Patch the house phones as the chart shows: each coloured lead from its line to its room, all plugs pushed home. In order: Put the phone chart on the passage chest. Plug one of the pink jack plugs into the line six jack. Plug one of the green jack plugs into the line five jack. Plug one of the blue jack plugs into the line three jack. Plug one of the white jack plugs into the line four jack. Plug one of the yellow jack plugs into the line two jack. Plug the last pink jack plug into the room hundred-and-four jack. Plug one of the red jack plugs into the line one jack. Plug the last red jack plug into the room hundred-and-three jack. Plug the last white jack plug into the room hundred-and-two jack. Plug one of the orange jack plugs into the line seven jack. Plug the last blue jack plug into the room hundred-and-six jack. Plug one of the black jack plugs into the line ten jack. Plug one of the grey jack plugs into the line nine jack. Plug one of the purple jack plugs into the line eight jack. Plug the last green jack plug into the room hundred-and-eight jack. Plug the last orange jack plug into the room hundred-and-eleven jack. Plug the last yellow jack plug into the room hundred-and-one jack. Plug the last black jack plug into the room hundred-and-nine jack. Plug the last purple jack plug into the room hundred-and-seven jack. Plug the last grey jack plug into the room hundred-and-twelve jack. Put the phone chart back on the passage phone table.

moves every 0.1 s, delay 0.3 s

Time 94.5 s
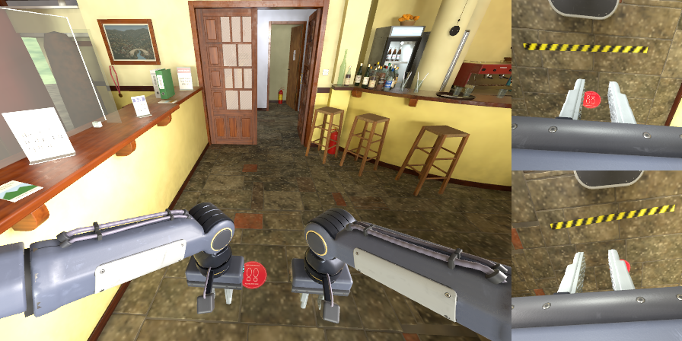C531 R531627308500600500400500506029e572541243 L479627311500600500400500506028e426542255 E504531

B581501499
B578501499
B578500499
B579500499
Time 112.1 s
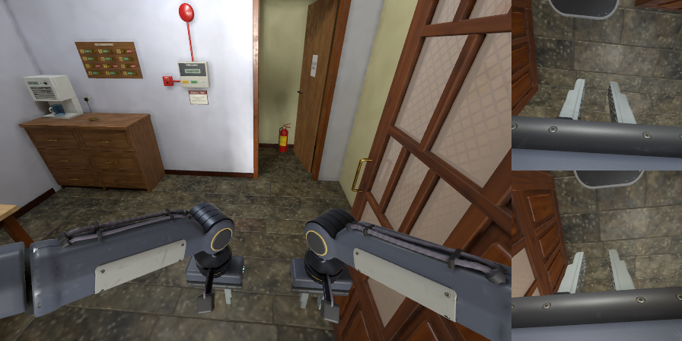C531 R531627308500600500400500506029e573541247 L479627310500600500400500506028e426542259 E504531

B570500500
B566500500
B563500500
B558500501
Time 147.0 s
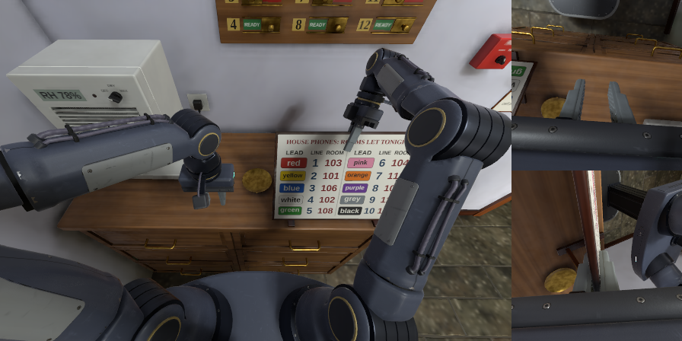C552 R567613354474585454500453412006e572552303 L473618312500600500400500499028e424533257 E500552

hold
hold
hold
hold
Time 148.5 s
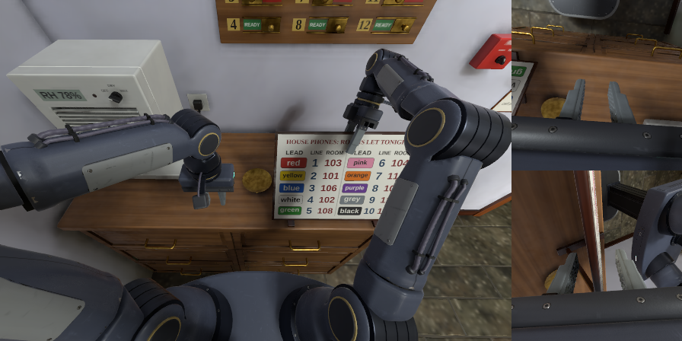C552 R566613354474585454500453412046e572552304 L473618312500600500400500499028e424533257 E500552

R500498500501500500500
R500489504507501500500
R499478509513503499500
R499469514518505499500
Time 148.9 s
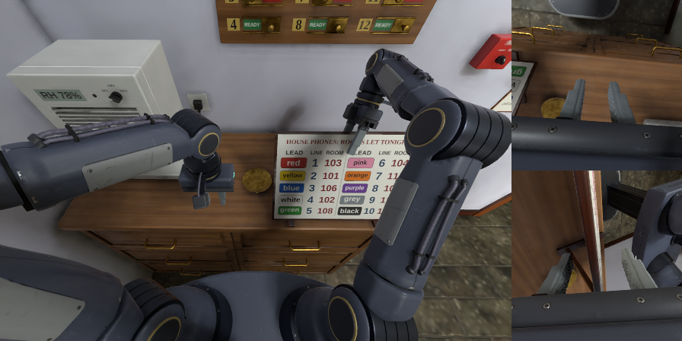C552 R566613354474585455500453412061e572552303 L473618312500600500400500499028e424533257 E500552

R499467514519506498500
R498468507519509496500
R495472495516513493500
R491479474511520489500
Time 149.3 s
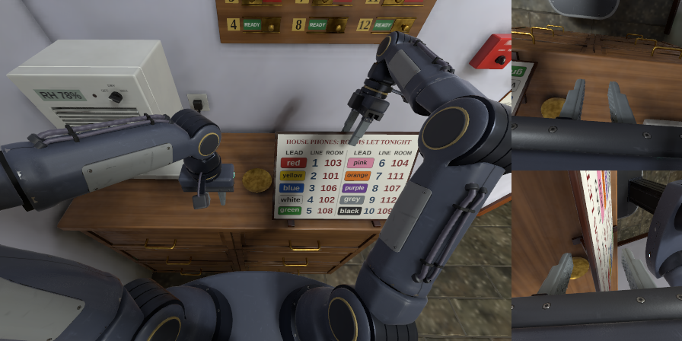C552 R566604359473592473495471405061e573548298 L473618312500600500400500499028e424533257 E500552

R488488456506526486500
R487496445502530485500
R487500444500532486500
R487509449498534490500
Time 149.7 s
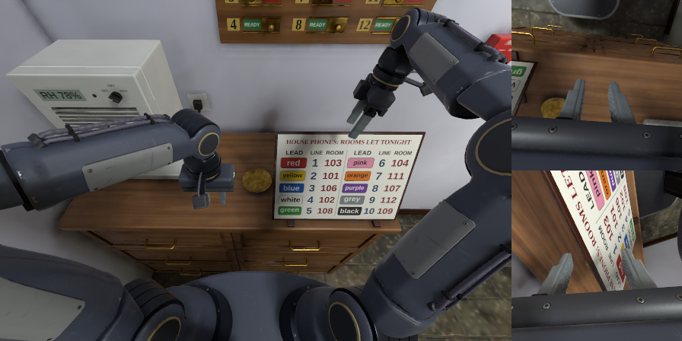C552 R564594354482598497471491405061e572538281 L473618312500600500400500499028e424533257 E500552

R486518451498538494500
R487525454498539498500
R487527455499540500500
R488527458499538501500
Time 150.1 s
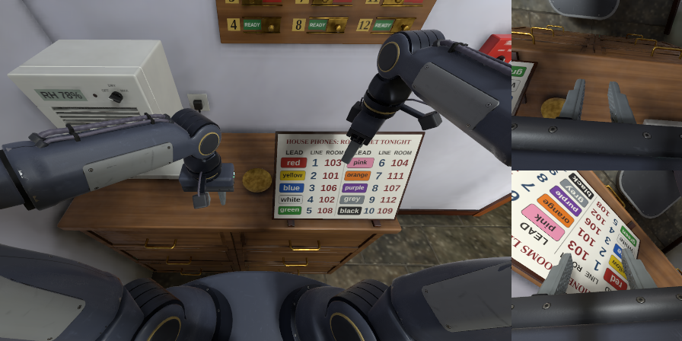C552 R558597330500600501426500433061e577533254 L473618313500600500400500499028e424533258 E500552

R488527460500537501500
R490521469500529500500
R493514478499520500500
R496507489499511501500
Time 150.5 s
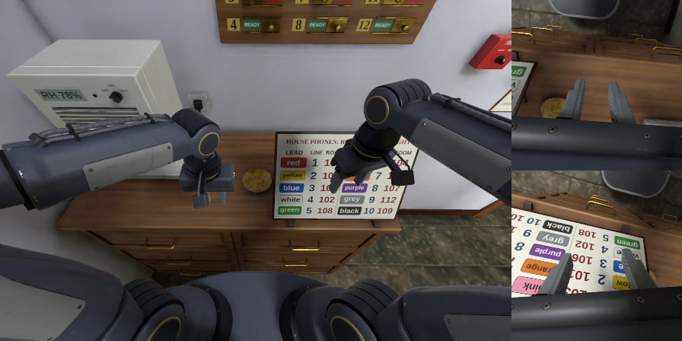C552 R554607315500600501403500475061e581535244 L473618313500600500400500499028e424533258 E500552

hold
hold
R500499499
hold
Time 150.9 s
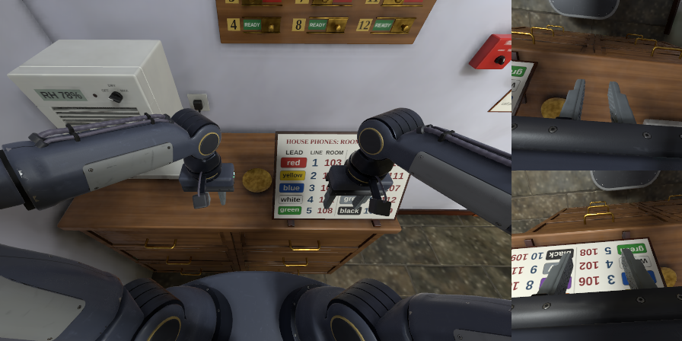C552 R551613307500600500400500501061e584537238 L473618313500600500400500499028e424533258 E500552

B499500496
B497499489
B495497480
B493496471
B491496463
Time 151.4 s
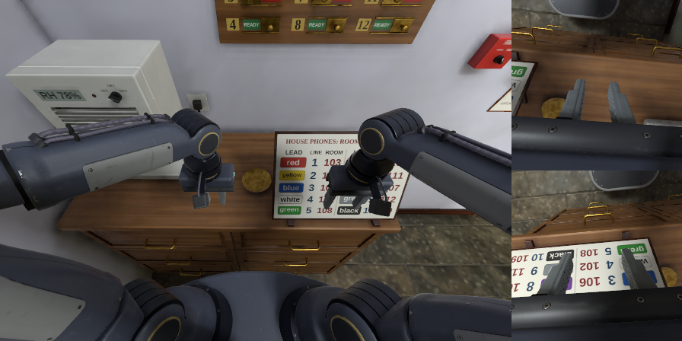C552 R551613307500600500400500500061e584537238 L473618313500600500400500499028e424533257 E500552

B489495455
B487494448
B485493440
B484493435
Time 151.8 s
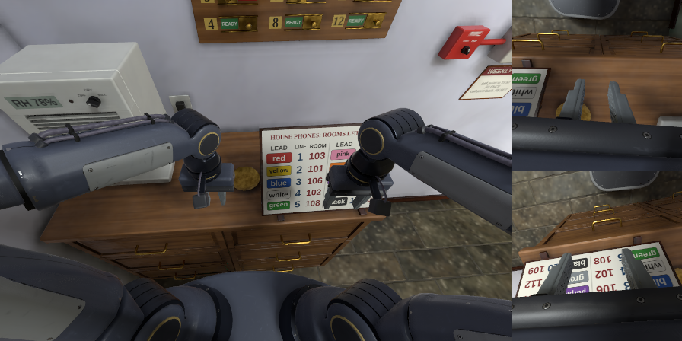C552 R551613307500600500400500500061e584537238 L473618313500600500400500499028e424533258 E500552

B483493430
B481493424
B480492420
B479491417
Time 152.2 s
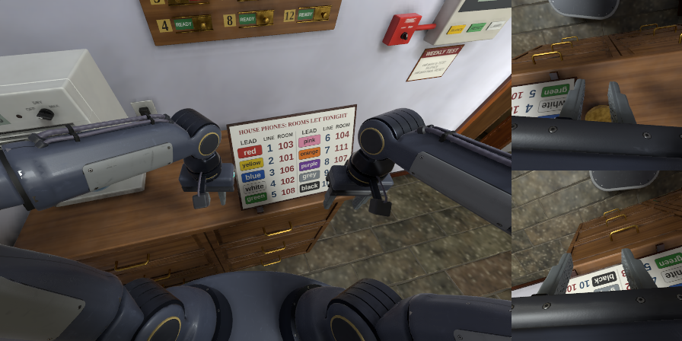C552 R551613307500600500400500500061e583537241 L473618313500600500400500499028e423533257 E500552

B478491414
B478491413
B478491412
B479491413
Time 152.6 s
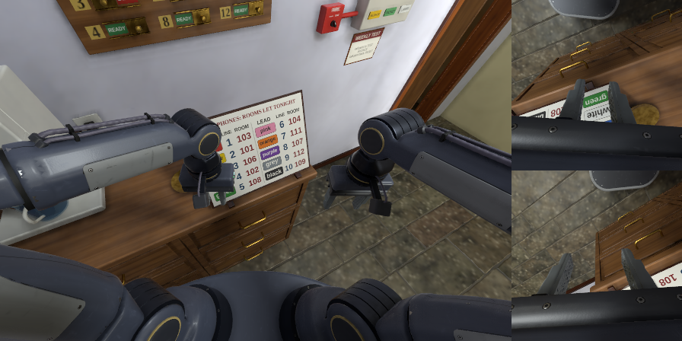C552 R551613307500600500400500500061e583537238 L473618313500600500400500499028e424533258 E500552

B478491413
B479491415
B480492419
B480492421
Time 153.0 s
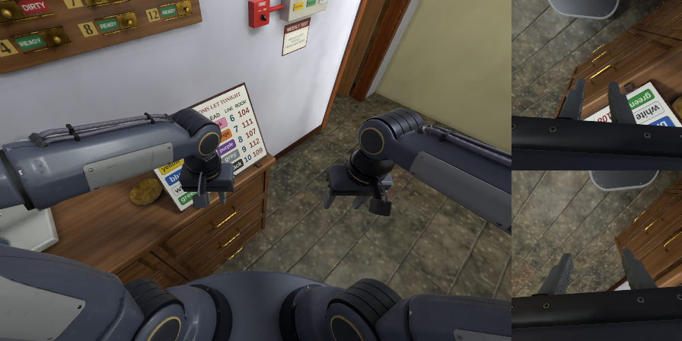C552 R551613307500600500400500500061e583537242 L473618313500600500400500499028e423533256 E500552

B481492426
B483493431
B485494437
B486494445
